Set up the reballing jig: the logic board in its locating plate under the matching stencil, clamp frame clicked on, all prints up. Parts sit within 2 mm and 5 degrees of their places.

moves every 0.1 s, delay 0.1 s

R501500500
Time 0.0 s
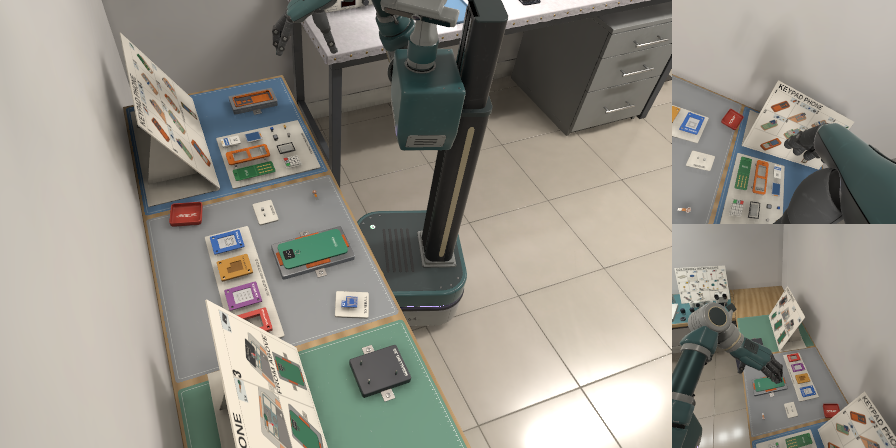C549 R484670521500600500400500498096t515488623i521606624m504606625r487607622l472604602e516650599

B499502500
B497508500
B495517500
B492526500
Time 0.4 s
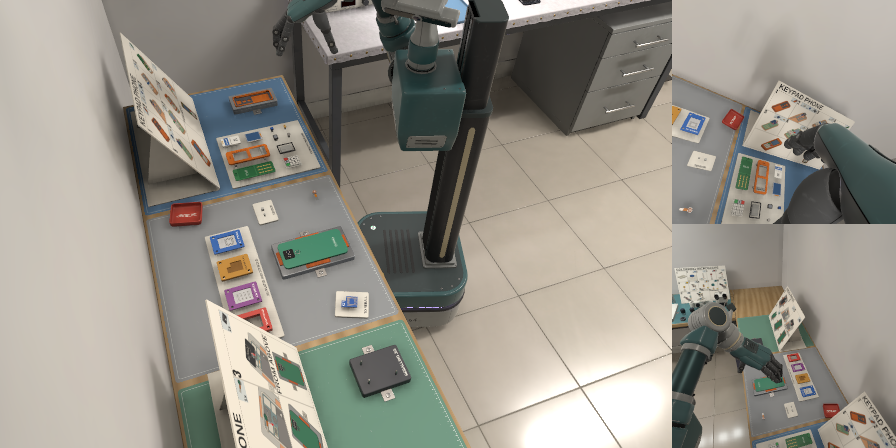C549 R485670520501600500400501498096t515488623i521606624m504606625r487607622l472604602e517650598

B489533500
B487540501
B485547501
B483553501
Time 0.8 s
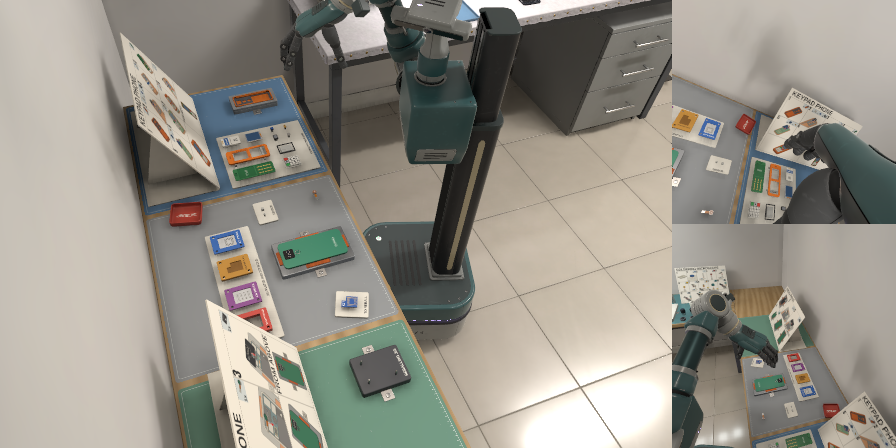C549 R490670504500600500400500497096t515488623i521606624m504606625r487607622l472604602e521650585

R501500498 B481558500
B480562500
B479565500
B478566501
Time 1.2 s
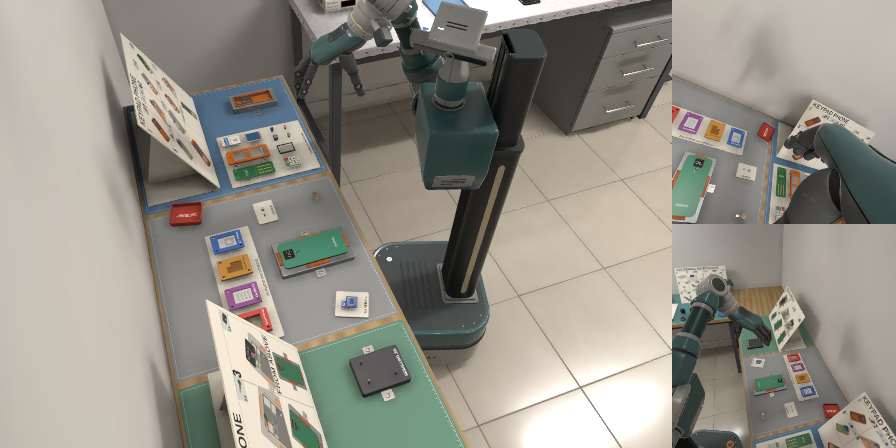C549 R499670479500600500400500497096t515488623i521606624m504606625r487607622l472604602e530650561

B478567501
B478567501
B479567500
B479565500
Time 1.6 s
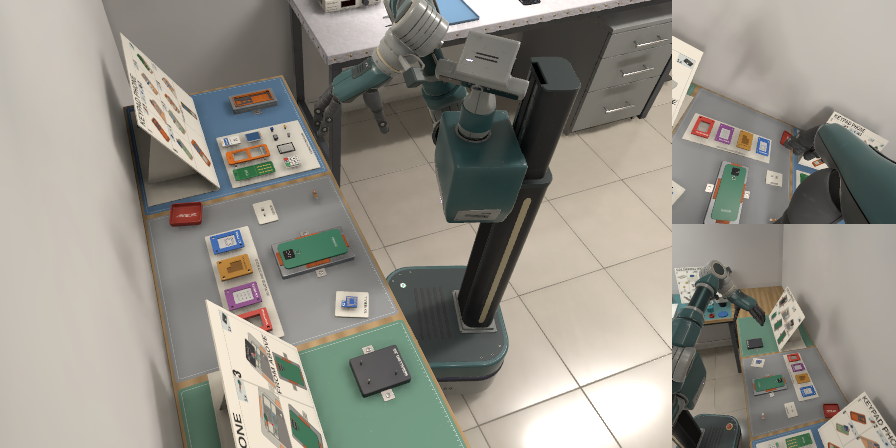C549 R510670450500600500400500497096t515488623i521606624m504606625r487607622l472604602e540650533

B480561501
B482556501
B484551501
B485545500
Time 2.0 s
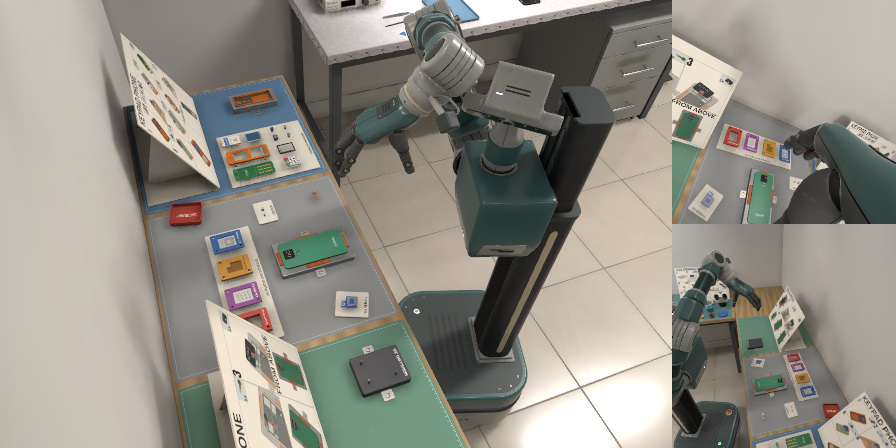C549 R519670425500600501400500497096t515488623i521606624m504606625r487607622l472604602e549650506

B487539500
B489532500
B492524500
B495515500
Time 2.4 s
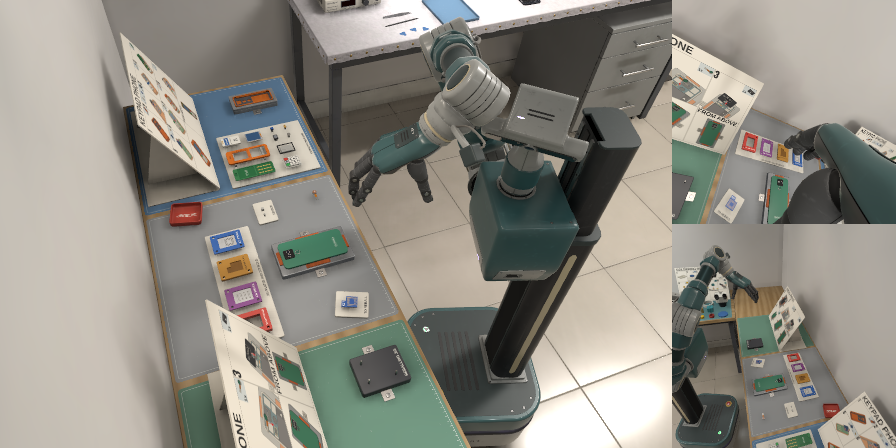C549 R524670409500600501400500497096t515488623i521606624m504606625r487607622l472604602e555650489

B498507500
hold
hold
hold
